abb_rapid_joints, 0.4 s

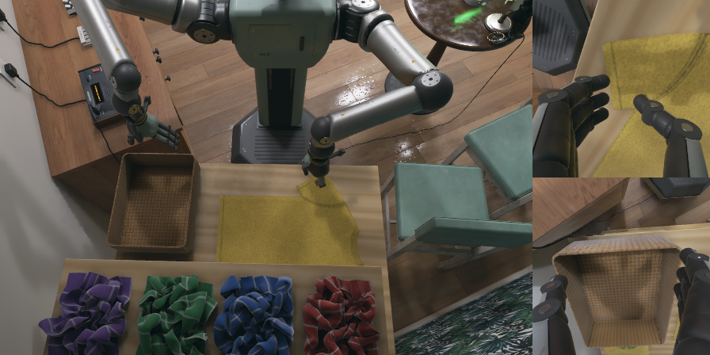R joints -7 121 6 126 -69 24 44, 384 -421 939, 0 0 -100, 0 100 0, 126, tips 0 -75 145, 23 74 147, 0 74 147, -23 74 147. L joints 106 28 -114 116 -70 6 17, 450 119 814, -1 1 -100, 93 36 0, 28, tips 0 24 145, 23 -22 146, 0 -22 146, -23 -22 146. Torso joints 630. Base. Camera 942 -10 2008, -38 -3 -93, -2 100 -3
T_ROB_R: MoveAbsJ [-6.8,121.2,6.2,126.1,-69.2,23.7,44.1], vmax, fine, tool0;
T_ROB_R: g_MoveTo 126.1;
T_ROB_R: Set_thumb [0.0,-75.3,145.1];
T_ROB_R: Set_index [23.0,73.6,146.7];
T_ROB_R: Set_middle [0.0,73.6,146.7];
T_ROB_R: Set_ring [-23.0,73.6,146.7];
T_ROB_L: MoveAbsJ [106.3,28.2,-114.2,116.2,-69.7,5.9,17.2], vmax, fine, tool0;
T_ROB_L: g_MoveTo 28.0;
T_ROB_L: Set_thumb [0.0,23.8,144.8];
T_ROB_L: Set_index [23.0,-21.9,146.5];
T_ROB_L: Set_middle [0.0,-21.9,146.5];
T_ROB_L: Set_ring [-23.0,-21.9,146.5];
Set_torso [629.6];
Set_base [0.0,0.0,0.0];

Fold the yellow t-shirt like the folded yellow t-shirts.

T_ROB_L: MoveAbsJ [103.5,29.4,-114.9,116.0,-69.2,2.7,24.6], vmax, fine, tool0;
T_ROB_L: g_MoveTo 27.9;
T_ROB_L: Set_thumb [0.0,24.1,144.4];
T_ROB_L: Set_index [23.0,-22.3,146.6];
T_ROB_L: Set_middle [0.0,-22.3,146.6];
T_ROB_L: Set_ring [-23.0,-22.3,146.6];
Set_base [0.0,-0.1,0.0];
